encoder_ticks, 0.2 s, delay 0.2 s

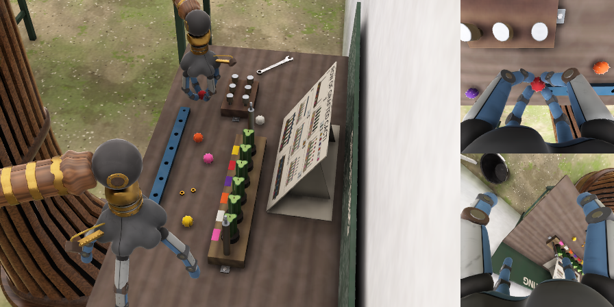R joints 86 94 -82 104 96 -97 -72, 557 -593 381, 0 0 -100, 0 100 0, 195, tips 0 -110 179, 109 0 179, 0 109 179, -109 0 179. L joints 76 72 -113 127 -119 84 11, 477 321 68, 0 0 -100, 71 -71 0, 27, tips 0 24 178, 22 0 179, 0 -23 178, -25 0 178. Torso joints 415. Base. Camera 859 -1196 1328, -13 69 -71, 99 17 -2
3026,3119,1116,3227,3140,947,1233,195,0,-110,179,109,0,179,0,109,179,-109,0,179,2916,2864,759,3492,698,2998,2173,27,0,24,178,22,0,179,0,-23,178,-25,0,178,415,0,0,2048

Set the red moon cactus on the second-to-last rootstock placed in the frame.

3027,3119,1117,3228,3141,947,1233,195,0,-110,179,109,0,179,0,109,179,-109,0,179,2770,2858,861,3462,757,3064,2255,12,0,20,176,14,0,176,0,-16,176,-18,1,175,415,0,0,2048
